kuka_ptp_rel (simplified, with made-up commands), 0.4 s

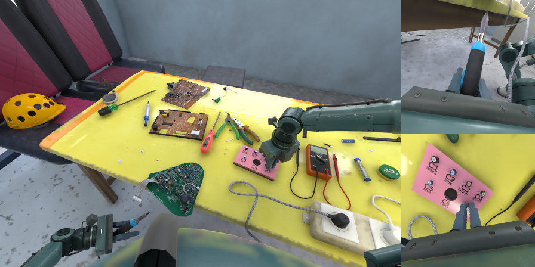R joints 89 58 -120 99 83 -59 34, 434 -322 634, 2 0 -100, 15 -99 0, 8. L joints 10 30 -34 50 124 -68 -128, 365 179 466, 14 -93 -34, -99 -14 -2, 27. Torso joints 233. Base. Head -10 45. Camera 109 -14 1163, 70 -12 -71, -17 -98 0

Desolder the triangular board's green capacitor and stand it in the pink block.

R: PTP_REL {A1 -0.50, A2 -0.27, A3 -0.02, A4 -0.45, A5 -0.12, A6 0.42, A7 -0.05}
R: GRIP(0.0)
L: GRIP(0.3)
